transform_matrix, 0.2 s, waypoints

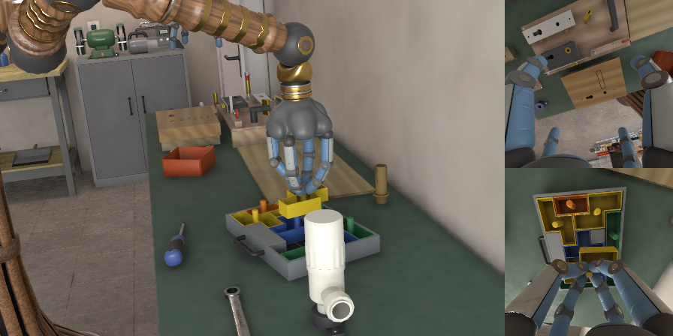R 415 -728 124, 1 0 -100, 52 -86 1, 7, tips 0 -12 178, 13 -1 179, 0 14 178, -13 0 179. L 746 170 326, 0 0 -100, 0 -100 0, 195, tips 0 110 179, 110 0 179, 0 -110 179, -110 0 179. Base. Camera -315 -1627 551, 53 78 -31, 81 -58 -8
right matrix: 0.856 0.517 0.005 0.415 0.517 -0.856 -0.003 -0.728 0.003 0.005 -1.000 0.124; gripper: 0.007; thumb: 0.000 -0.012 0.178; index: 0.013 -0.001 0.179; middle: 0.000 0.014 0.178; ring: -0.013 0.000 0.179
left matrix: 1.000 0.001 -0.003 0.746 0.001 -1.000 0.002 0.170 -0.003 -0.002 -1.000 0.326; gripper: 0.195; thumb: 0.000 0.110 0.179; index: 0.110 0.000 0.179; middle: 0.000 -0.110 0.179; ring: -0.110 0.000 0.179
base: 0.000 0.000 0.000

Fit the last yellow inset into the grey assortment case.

right matrix: 0.848 0.531 -0.004 0.382 0.531 -0.848 0.002 -0.751 -0.002 -0.003 -1.000 0.120; gripper: 0.000; thumb: 0.000 0.005 0.167; index: -0.015 0.000 0.158; middle: 0.000 -0.013 0.159; ring: 0.013 0.000 0.160
left matrix: 1.000 0.001 -0.001 0.746 0.001 -1.000 0.003 0.170 -0.001 -0.003 -1.000 0.325
